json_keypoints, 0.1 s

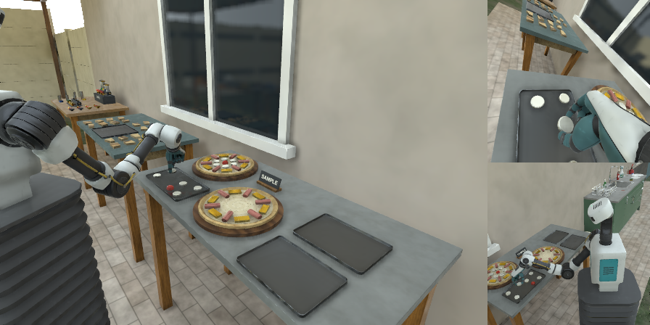R 604 -136 62, -5 12 -99, 93 38 0, 18, tips 15 24 125, 15 70 125, 6 43 69, -10 40 62, -22 39 56. Base. Camera -453 -925 585, 87 35 -36, 37 -93 0
{"arm": {"points": [609.3, -150.5, 180.8, 586.5, -142.7, 61.7, 621.3, -128.6, 61.9], "thumb": [14.9, 24.3, 124.6], "index": [15.1, 70.4, 125.4], "middle": [6.5, 43.4, 69.2], "ring": [-9.9, 40.3, 61.6], "little": [-21.5, 39.5, 55.9]}, "base": [0.0, 0.0, 0.000]}

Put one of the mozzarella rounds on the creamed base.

{"arm": {"points": [588.2, -201.0, 200.0, 571.6, -191.1, 81.0, 592.2, -181.5, 81.1], "thumb": [15.1, 29.2, 123.7], "index": [15.3, 66.1, 124.7], "ring": [-9.9, 41.0, 60.6], "little": [-21.4, 40.2, 55.5]}}
